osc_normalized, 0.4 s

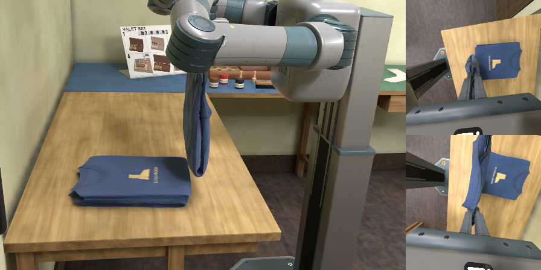R 393 -92 363, 0 -1 -100, 100 0 0, 8. L 394 108 364, 0 0 -100, 100 0 0, 7. Base. Camera 597 1400 710, -15 -92 -37, -99 14 5

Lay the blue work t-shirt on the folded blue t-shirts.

[0.008, 0.125, -0.013, 0.009, 0.013, -0.064, 0.93, 0.060, 0.128, -0.012, -0.002, 0.013, -0.066, 0.91, 0.000, 0.000, 0.000]
